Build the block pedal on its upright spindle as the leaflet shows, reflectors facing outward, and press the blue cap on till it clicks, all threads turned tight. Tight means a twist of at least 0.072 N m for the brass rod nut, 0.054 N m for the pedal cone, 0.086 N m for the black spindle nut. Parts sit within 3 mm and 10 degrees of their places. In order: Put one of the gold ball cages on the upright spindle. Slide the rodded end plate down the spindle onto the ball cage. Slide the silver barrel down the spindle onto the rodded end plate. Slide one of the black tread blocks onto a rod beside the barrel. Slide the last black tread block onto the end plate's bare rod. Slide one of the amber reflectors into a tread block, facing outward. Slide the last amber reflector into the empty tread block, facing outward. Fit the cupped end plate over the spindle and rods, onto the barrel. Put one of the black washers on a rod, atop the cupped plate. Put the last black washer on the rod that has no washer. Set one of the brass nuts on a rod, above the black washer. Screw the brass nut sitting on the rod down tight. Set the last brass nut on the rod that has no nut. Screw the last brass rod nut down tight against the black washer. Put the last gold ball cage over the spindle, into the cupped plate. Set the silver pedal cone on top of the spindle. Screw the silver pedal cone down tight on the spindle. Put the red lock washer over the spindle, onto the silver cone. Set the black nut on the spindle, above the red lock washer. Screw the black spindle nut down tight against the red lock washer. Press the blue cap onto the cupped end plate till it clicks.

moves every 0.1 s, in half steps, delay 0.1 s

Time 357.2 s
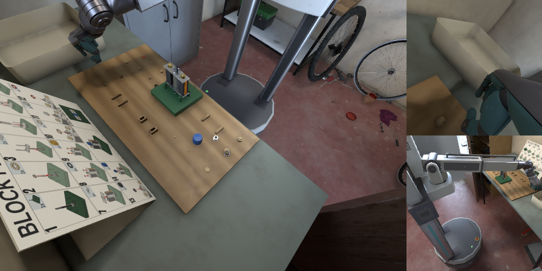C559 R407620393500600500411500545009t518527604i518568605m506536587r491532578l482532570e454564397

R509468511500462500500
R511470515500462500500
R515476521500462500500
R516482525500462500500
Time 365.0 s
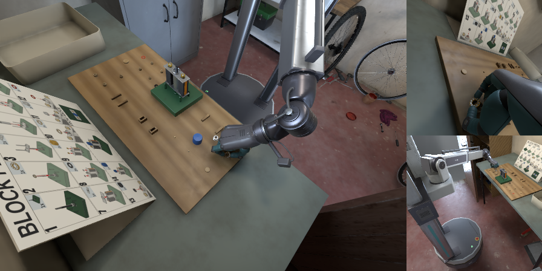C559 R528630308496600500400496506002t518531603i518563605m506534580r492530573l483531565e561574334

R495498488
R495498488
R495500488
R497500488
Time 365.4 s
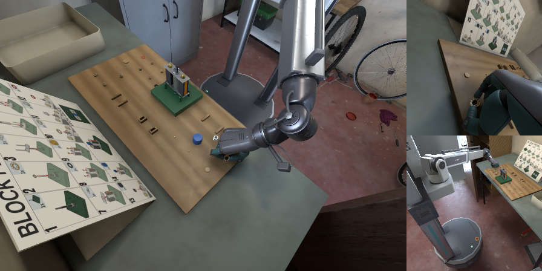C559 R527630305496600500400496506002t518531603i518563605m506534580r492530573l483531565e561574331

Ri500499500r500500499
Rt500499500i500501500r500500501
Rr499500500
Rt500498500i500501500r500500499
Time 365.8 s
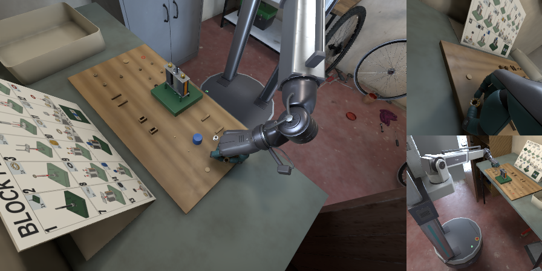C559 R527630304496600500400496506004t518530603i518564605m506534580r492530573l483531565e561574330

R498500500i500501500r500500499
Rt500497500i500503500
Rt500496500i499505500m500500501r500500501l500500501
Rt500498500m500501503r500501503l500501502
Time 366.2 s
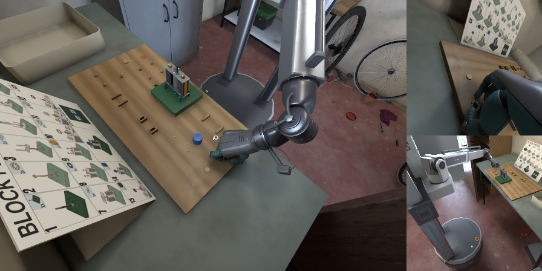C559 R527630304496600500400496506008t518527603i518566605m506534580r492530573l483531565e560574330

Rm500501505
Rr499501503l500501502
Rm500501503l500501504
Rm500501502
Rm500501502r500500501
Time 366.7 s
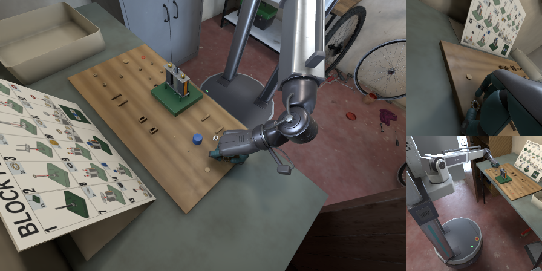C559 R527630304496600500400496506011t518526603i517569605m506536586r491531578l482532570e560574330

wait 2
R498500504
R500502506
R501504508
R502504506
